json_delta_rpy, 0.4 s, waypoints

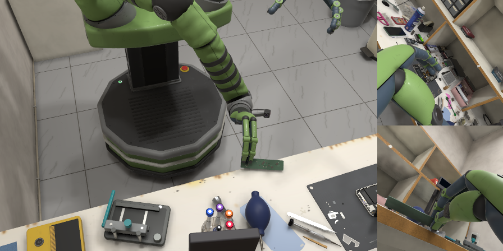R 735 70 17, 89 -35 -29, 27 -11 96, 0, tips 15 35 146, 23 48 143, 6 49 143. L 602 216 327, 80 -52 -29, -51 -85 14, 118, tips 15 27 141, 23 -110 144, 6 -110 144. Camera 1195 -228 800, -60 18 -78, 29 96 0

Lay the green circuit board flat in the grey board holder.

{"right": {"position": {"x": 14.3, "y": -9.5, "z": 31.2}, "rotation": {"roll": 0.1, "pitch": -0.1, "yaw": -0.1}, "thumb": {"thumb_x": 1.0, "thumb_y": 7.0, "thumb_z": -1.0}, "index": {"index_x": -1.0, "index_y": -6.0, "index_z": -2.0}, "middle": {"middle_x": 0.0, "middle_y": -4.0, "middle_z": -1.0}}, "left": {"position": {"x": -0.1, "y": -0.1, "z": 0.4}, "rotation": {"roll": 0.1, "pitch": -0.1, "yaw": 0.0}}}
